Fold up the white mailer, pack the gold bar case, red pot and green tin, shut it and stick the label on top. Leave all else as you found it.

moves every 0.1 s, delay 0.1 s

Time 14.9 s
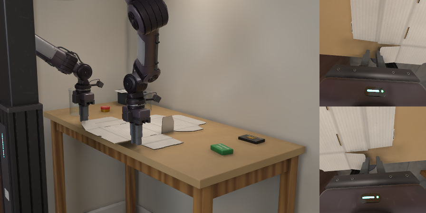C512 R479607601501600499561499421018e491496535 L419607677499600501562501421018e353504637

R488482513e502500503 L510482485
R486483516 L512485483
R484486518 L513487481
R483489520 L515490479
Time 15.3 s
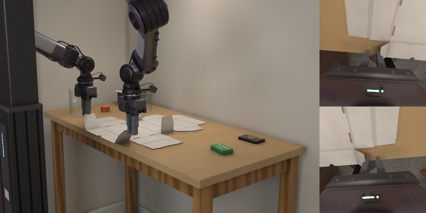C512 R474601606500600500561500421019e492496536 L423601671500600500561500421019e351503637

R484490520 L515491480
R482497522 L516497478
R481506522 L517506477
R482516520 L516516479
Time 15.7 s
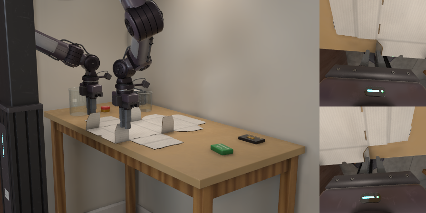C512 R467599615500600500561500421019e488501542 L430599662500600500561500421019e351504640

R486523517 L513523483
R491524512 L509524487
R494521507 L505521492
R497513503 L502513496
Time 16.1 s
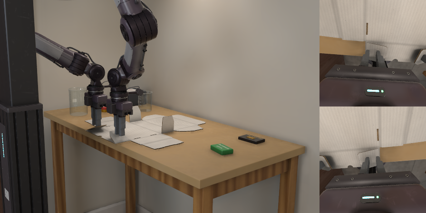C512 R462609622500600500561500421020e484506552 L436609656500600500561500421019e360508642

R499502500e503499503 L500502499
R499485499e505497495 L498486500
R500470498500499500540e504496488 L498470501500500500540
R500455498500497500540e501497485 L497455501500503500540
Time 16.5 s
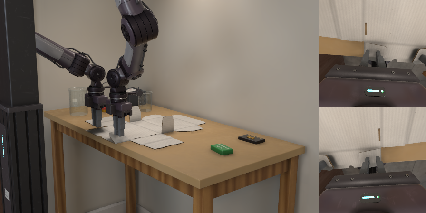C512 R462604622500600500562500421020e485505551 L436604656500600500561500421019e357507642

R499449498500492500540e497499488 L496448503500507500540
R497466502500482499540e501499500 L496464503500517500540
R493489506500473499540e507499513 L495487503500527500540
R491501509499468500540e511499520 L496498504500531500540
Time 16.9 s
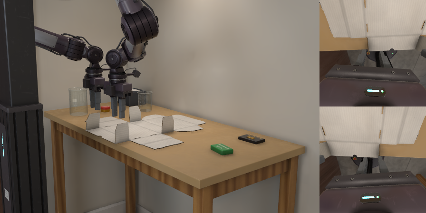C512 R461590622501600501576500435038e485505548 L434589656500600500546500411046e350504647

R491503508499467500540 L496500504500532501500
R491503507500467500540 L496500503500532500500
R490503507500468500536 L495500503500532500500
R490503507500468500500 L495500502500531500500
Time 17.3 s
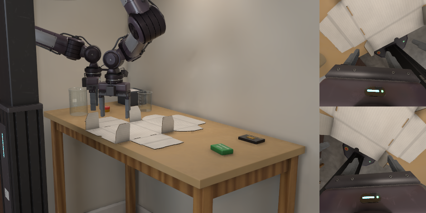C512 R457591627500600500599500485103e490504558 L433589659500600500493500400079e348503653

R490503507500468500500 L496500502500531500500
R492504507500468500500 L496500503500531500500
R491504507500468500500e508494524 L496500503500531500500
R491506507500468500500 L496500502500530500500
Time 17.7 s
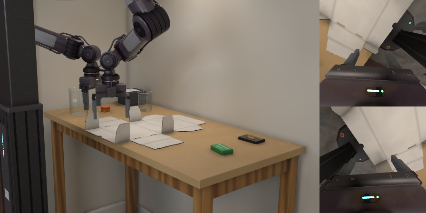C512 R453593630500600500596500528110e493502565 L431589660500600500453500412079e347503657

R492511507500471500500 L497500502500528500500
R494520504500481500500 L497505501500522500500
R497525501500490500500 L497510500500514500500
R499517500 L498508500500507500500
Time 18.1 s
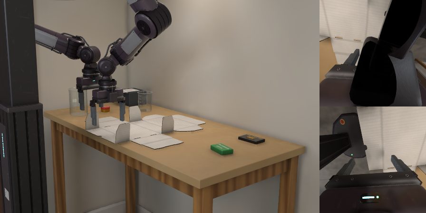C512 R450600632500600500580500560110e494501574 L430591661500600500423500436079e347502664

hold
hold
hold
hold
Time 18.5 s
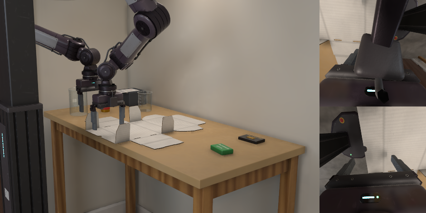C512 R450603632500600500579500562110e493501576 L430592661500600500421500439079e348502665

R500500499
R500500498 L501499498
hold
L500500498
hold
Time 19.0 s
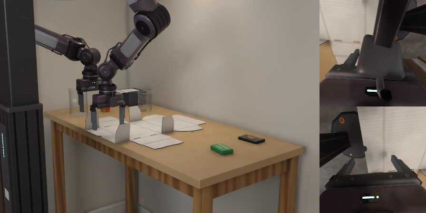C512 R451603632500600500579500561110e493501575 L430592661500600500421500438079e348503665

hold
R501509500 L500516501
R501519501 L500532501
R500522501500499500500 L500536501
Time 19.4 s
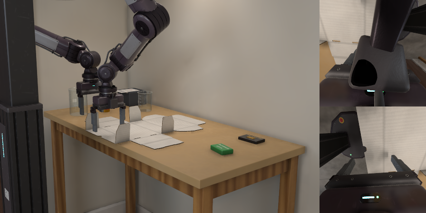C512 R451606632500600500579500561110e493501576 L430597661500600500421500438079e349503666

R500520501 L500530500
R500516499 L499521499
R499511499 L499513499500500500477
R499510498 L500506499
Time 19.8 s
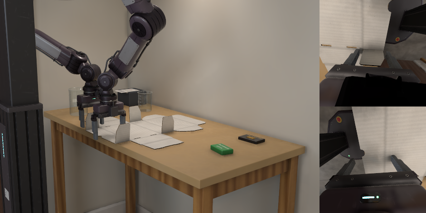C512 R451612633501600501579498562110e490502578 L430609661500600500421500438079e355505669

hold
hold
hold
L500499500500500499492
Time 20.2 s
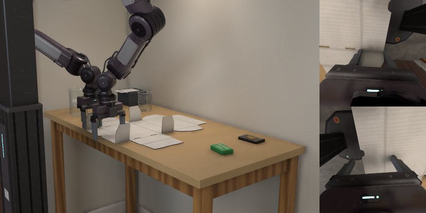C512 R451613633503600503579496561110e490503578 L430610661499600500421500439061e356506669

L500499500500500500500
L501498501497499504500
L502496502492499510504
L503494504487500516500
